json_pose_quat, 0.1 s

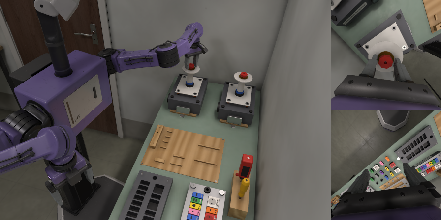R 369 -330 373, 0 0 -100, 29 96 0, 94. L 323 645 249, 0 -1 -100, -53 -85 1, 47. Base. Camera 814 -606 1092, -35 66 -66, 88 47 1
{"right": {"position": [0.369, -0.330, 0.373], "rotation": [0.000, -0.148, -0.989, -0.001], "gripper": 0.094}, "left": {"position": [0.323, 0.645, 0.249], "rotation": [0.004, 0.961, -0.275, -0.001], "gripper": 0.047}, "base": [0.000, 0.000, 0.000]}

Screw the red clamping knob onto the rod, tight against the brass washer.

{"right": {"position": [0.369, -0.329, 0.373]}, "left": {"rotation": [0.004, 0.961, -0.276, -0.001], "gripper": 0.007}}
